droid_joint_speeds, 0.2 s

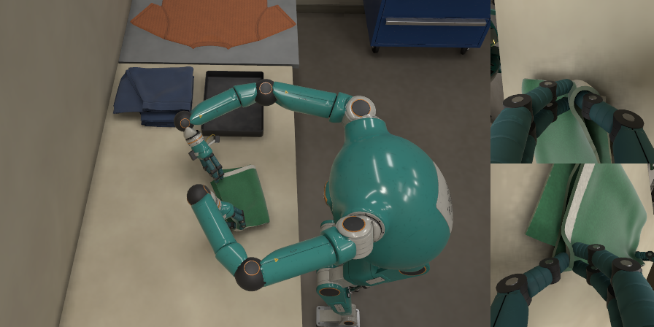R joints 122 39 -99 46 -31 95 67, 561 -50 36, -52 41 -74, -57 47 67, 0, tips 0 -10 145, 12 7 148, -12 7 149. L joints 108 59 -69 90 119 -101 -106, 457 137 44, -49 -13 -86, 83 23 -51, 0, tips 0 9 147, 12 -7 147, -12 -7 148. Torso joints 338. Base. Camera 306 1023 1651, 8 -58 -81, -99 -14 0

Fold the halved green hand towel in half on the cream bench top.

[-0.01, -0.02, 0.00, -0.04, 0.00, 0.02, -0.01, 1.00, 0.000, 0.000, 0.000, 0.000, 0.000, 0.000, 0.000, 0.000, 0.000, 0.00, 0.00, 0.00, 0.00, 0.00, 0.00, 0.00, 1.00, 0.000, 0.000, 0.000, 0.000, 0.000, 0.000, 0.000, 0.000, 0.000, 0.000, 0.000, 0.000, 0.00]
